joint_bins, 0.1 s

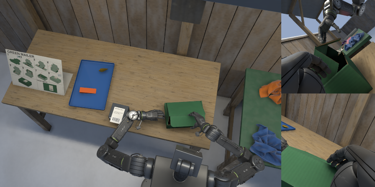R joints 44 48 -52 135 37 -60 65, 488 -44 977, 8 49 -87, 94 26 23, 71, tips 13 -2 104, 18 81 106, 3 81 106, -10 80 102, -24 82 89. L joints 13 48 -20 104 -64 52 105, 498 154 890, 20 -58 -79, -20 76 -61, 44, tips 13 -11 104, 17 -67 105, 3 -68 105, -11 -68 103, -23 -70 92. Torso joints 709. Base. Camera -125 116 2594, 42 11 -90, 20 -98 -2

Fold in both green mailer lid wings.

128 128 128 128 128 128 128 224 128 128 128 128 128 128 128 128 128 127 129 128 128 128 128 128 128 128 128 128 128 128 139 128 128 128 128 128 128 128 128 128 128 128 128 128 128 128 128 128 128 128
